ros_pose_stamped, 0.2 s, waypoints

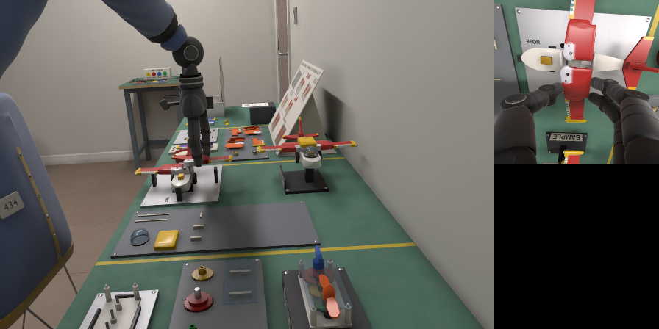R 538 189 83, 1 1 -100, -5 100 1, 45, tips 0 -35 176, 15 33 178, -15 33 178. Base. Camera 728 -858 398, -6 95 -32, 100 4 -6
pose: {position: {x: 0.5379, y: 0.1890, z: 0.0827}, orientation: {x: -0.026, y: 1.000, z: 0.004, w: 0.005}}
gripper: {position: 0.0452}
thumb: {thumb_x: 0.0000, thumb_y: -0.0350, thumb_z: 0.1758}
index: {index_x: 0.0152, index_y: 0.0327, index_z: 0.1778}
middle: {middle_x: -0.0152, middle_y: 0.0328, middle_z: 0.1776}
base: {forward: 0.0000, left: 0.0000, turn_left: 0.000}

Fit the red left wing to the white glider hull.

pose: {position: {x: 0.5365, y: 0.1897, z: 0.0825}, orientation: {x: -0.024, y: 1.000, z: 0.007, w: 0.004}}
gripper: {position: 0.0308}
thumb: {thumb_x: 0.0000, thumb_y: -0.0212, thumb_z: 0.1723}
index: {index_x: 0.0152, index_y: 0.0213, index_z: 0.1758}
middle: {middle_x: -0.0152, middle_y: 0.0224, middle_z: 0.1755}
base: {forward: 0.0003, left: -0.0003, turn_left: 0.000}
